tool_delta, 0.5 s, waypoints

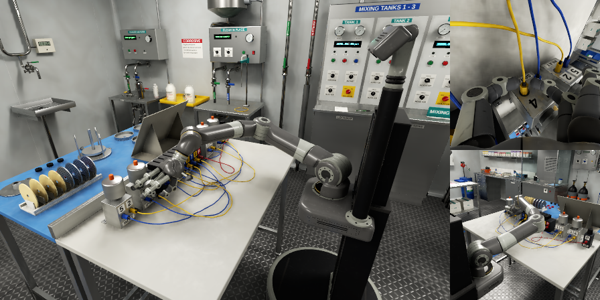R -294 616 876, -52 76 -38, -40 -61 -68, 20, tips 0 -23 165, 30 114 166, 0 21 169, -30 114 165. Base. Camera 668, -1 42 91, 100 2 0

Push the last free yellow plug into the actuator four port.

R519511466500500500554t500473507i500512490m500526508r500511492 B500500500
